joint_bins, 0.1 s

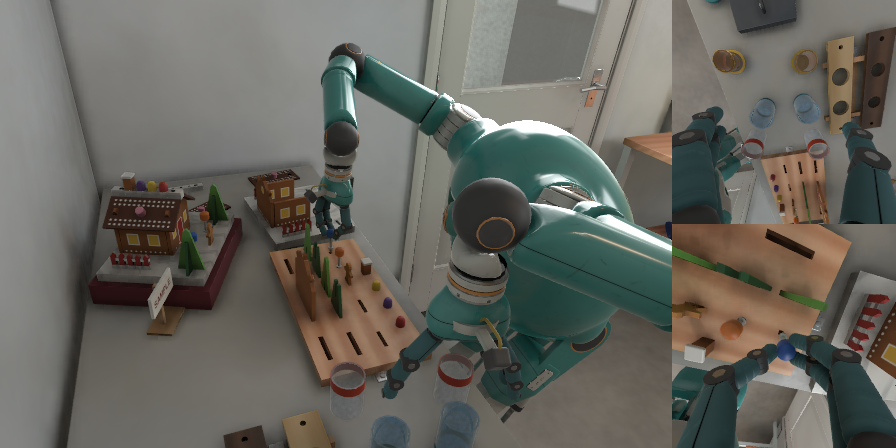R joints 140 58 -101 119 106 -74 142, 427 -90 61, 5 -7 -100, 53 -84 9, 11, tips 0 -15 145, 12 13 147, -12 13 146. L joints 142 118 -93 104 -73 109 13, 377 492 193, 1 0 -100, 100 -7 1, 126, tips 0 75 145, 12 -74 147, -12 -74 147. Torso joints 377. Base. Camera 594 865 652, -16 -85 -51, -99 17 3

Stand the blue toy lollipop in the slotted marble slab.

131 138 125 133 128 128 120 0 128 128 128 128 128 128 128 128 128 128 128 128 128 128 128 128 255 128 128 128 128 128 128 128 128 128 128 128 128 128
